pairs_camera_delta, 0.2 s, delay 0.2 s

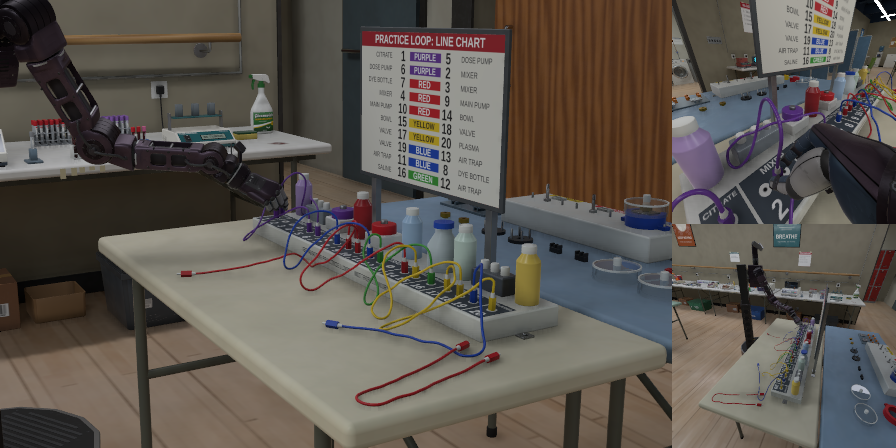R -131 -42 2166, 38 61 69, 83 11 -55, 2, tips 12 29 105, 14 49 106, 6 38 52, -8 36 47, -18 35 43. Base. Camera 526, 0 -97 -22

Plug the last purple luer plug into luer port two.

position x=+5 y=+2 z=+12 rotation rx=-1.4 ry=+0.0 rz=+1.0 grip=-1 thumb thumb_x=+2 thumb_y=+15 thumb_z=-5 index index_x=+2 index_y=-15 index_z=-6 ring ring_x=+0 ring_y=+0 ring_z=+0 little little_x=+0 little_y=+0 little_z=+0 | base forward=+0 left=+0 turn_left=+0.0
